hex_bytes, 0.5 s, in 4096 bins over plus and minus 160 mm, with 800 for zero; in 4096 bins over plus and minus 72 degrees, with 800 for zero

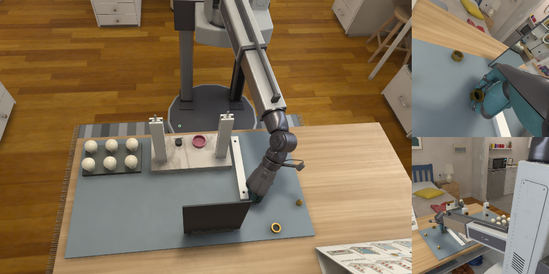R 234 948 393, 0 100 -1, -56 -1 -83, 24, tips 15 27 122, 24 66 123, 6 66 123, -8 29 69, -16 30 60. Base. Camera 973, 4 83 56, 100 -5 0

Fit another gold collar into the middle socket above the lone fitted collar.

79E8425277D47F6823E2A7F87BF81080082280180082880D8038047E87F580C7FC800800800
